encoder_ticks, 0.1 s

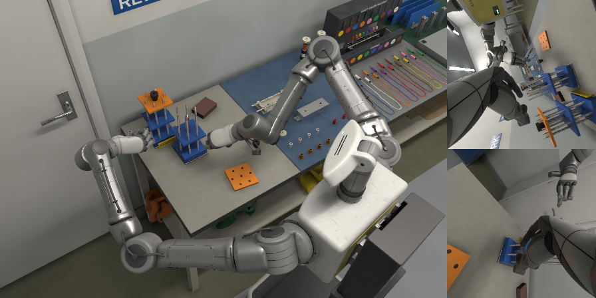R joints 105 44 -108 129 31 -56 63, 581 23 155, 48 -22 -85, 45 89 2, 8, tips 17 33 122, 18 69 124, 7 47 80, -11 44 71. L joints 54 53 -17 77 129 -82 -133, 732 240 260, 62 -71 -34, 75 66 -1, 8, tips 17 -33 122, 18 -69 124, 7 -46 80, -11 -43 71. Torso joints 639. Base. Camera -166 670 1362, 46 -42 -78, -67 -75 1
3241,2552,817,3517,2398,1411,2760,8,17,33,122,18,69,124,7,47,80,-11,44,71,2666,2653,1857,2919,3514,1115,531,8,17,-33,122,18,-69,124,7,-46,80,-11,-43,71,639,0,0,2048

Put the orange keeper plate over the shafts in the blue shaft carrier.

3184,2606,828,3542,2403,1509,2751,8,17,34,122,18,68,123,7,47,80,-11,44,71,2666,2653,1857,2919,3514,1115,531,8,17,-32,122,18,-68,124,6,-47,80,-11,-43,71,639,0,0,2048
